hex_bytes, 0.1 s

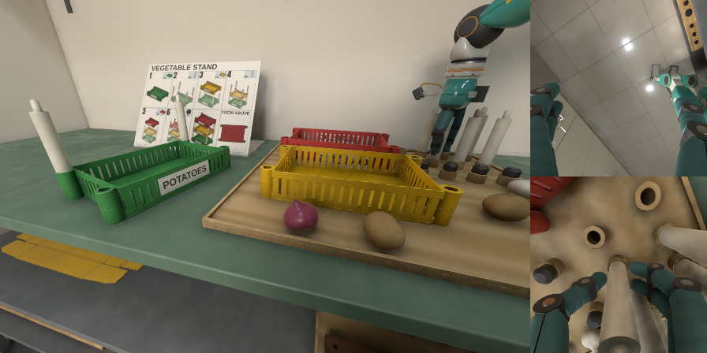R 418 130 473, 2 100 1, 76 -2 65, 27, tips 0 -22 146, 12 20 147, -12 22 147. L -472 -65 -347, 0 100 0, 74 0 67, 126, tips 0 75 145, 12 -74 147, -12 -74 147. Base. Head -42 24. Camera 1051, 0 41 91, 100 0 0

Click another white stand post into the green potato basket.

800800800800800800DF88008008008007F1800800800800800800800800800800000800800800800800800800800800800800800800800
